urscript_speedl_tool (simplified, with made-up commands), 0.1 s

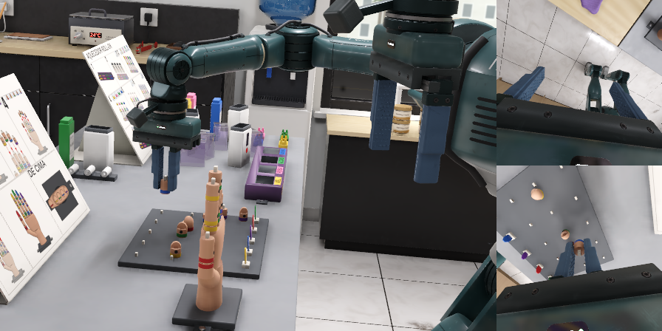R -123 405 1321, 0 100 1, -95 0 32, 17. L 164 181 739, 0 100 0, -19 0 98, 110. Base. Camera 512, 2 27 96, 100 -7 0

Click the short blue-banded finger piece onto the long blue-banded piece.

right: speedl(in_tool([0.178, -0.133, -0.135, 0.03, 0.00, -0.21]), a=5)
right: rq_move(254)
left: speedl(in_tool([0.000, 0.000, 0.000, 0.00, 0.00, 0.00]), a=5)
left: rq_move(0)
set_base([0.000, 0.000, 0.00])
